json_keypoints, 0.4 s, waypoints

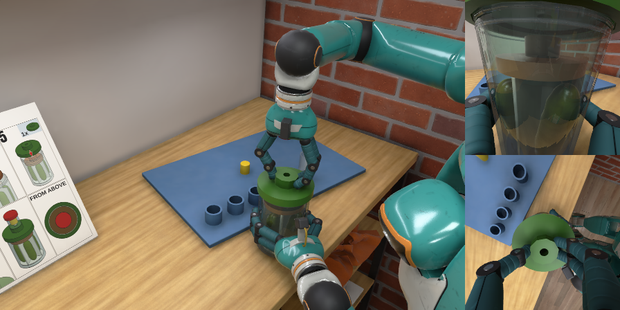R 357 -168 174, 0 0 -100, -100 6 0, 32, tips 0 -23 145, 12 25 146, -12 27 146. L 362 -186 62, 51 -86 -4, -86 -51 1, 80, tips 0 47 144, 12 -50 147, -12 -50 146. Base. Camera 265 471 609, 25 -81 -53, -95 -31 2
{"right": {"points": [357.7, -167.8, 294.0, 383.4, -169.7, 174.0, 331.5, -166.7, 174.1], "thumb": [0.0, -23.5, 144.6], "index": [11.5, 24.7, 145.9], "middle": [-11.5, 26.5, 146.0]}, "left": {"points": [301.7, -83.0, 66.5, 319.5, -211.7, 62.6, 405.5, -161.1, 61.9], "thumb": [0.0, 47.0, 144.4], "index": [11.5, -49.7, 146.6], "middle": [-11.5, -50.2, 146.3]}, "base": [0.0, 0.0, 0.000]}

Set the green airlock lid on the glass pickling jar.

{"right": {"points": [355.5, -170.4, 295.8, 366.2, -185.8, 175.8, 344.4, -155.3, 175.8], "thumb": [0.0, 13.2, 124.8], "index": [11.5, -4.9, 134.0], "middle": [-11.5, -4.8, 133.7]}, "left": {"points": [301.5, -83.1, 70.3, 325.8, -208.1, 67.7, 399.2, -164.7, 66.9], "thumb": [0.0, 8.2, 136.1], "index": [11.5, -12.3, 140.6], "middle": [-11.5, -13.4, 140.8]}, "base": [0.1, 0.3, 0.000]}
